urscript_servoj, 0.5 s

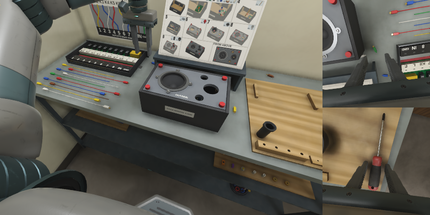R joints 108 71 -122 68 -79 78 -11, 562 -702 826, 0 0 -100, 10 -99 0, 50. L joints 106 42 -97 81 101 -95 -142, 686 318 980, 0 0 -100, 0 100 0, 50. Torso joints 601. Base. Camera 128 25 1322, 60 22 -77, 34 -94 0
servoj([1.8800, 1.2398, -2.1288, 1.1878, -1.3803, 1.3644, -0.1994]) # right
rq_move(155) # right
servoj([1.8465, 0.7327, -1.6985, 1.4069, 1.7620, -1.6565, -2.4746]) # left
rq_move(155) # left
set_torso([0.601])
set_base([0.000, 0.000, 0.0000])

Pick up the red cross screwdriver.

servoj([1.8734, 1.2389, -2.1274, 1.1842, -1.3777, 1.3594, -0.2021]) # right
rq_move(235) # right
set_base([0.000, 0.000, 0.0001])
